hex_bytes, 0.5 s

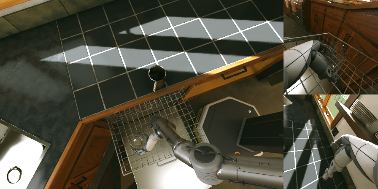R 203 298 539, 0 100 0, -91 0 42, 104, tips 9 -10 133, 25 112 135, 7 113 135, -11 113 131. L -90 985 -18, -74 66 14, 18 -1 98, 84, tips 11 -2 134, 25 -100 136, 7 -103 135, -11 -100 132. Camera 1618, -6 96 28, 100 6 0

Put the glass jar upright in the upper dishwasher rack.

8028038018008008000008008008008008008008008008008008008008568006B98137FB8160167F086C7F67FC7947F48017B28017FF78A802
